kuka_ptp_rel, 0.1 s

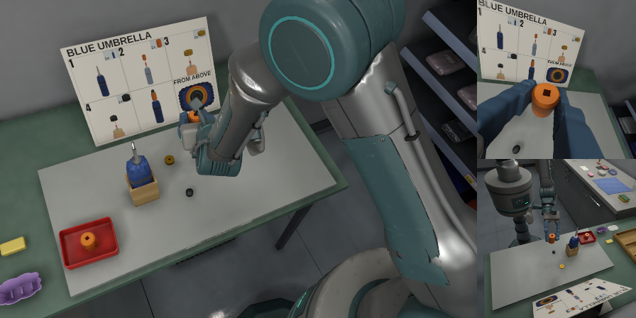R joints -5 45 124 -135 46 -14, 624 -79 278, 67 -46 -59, -52 -85 6, 34. Torso joints 398. Base. Camera 219 310 1015, 30 -43 -85, -69 -71 12

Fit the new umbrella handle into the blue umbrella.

PTP_REL {A1 -2.50, A2 -1.70, A3 -0.09, A4 1.61, A5 -0.94, A6 -1.65}
GRIP(23.7)
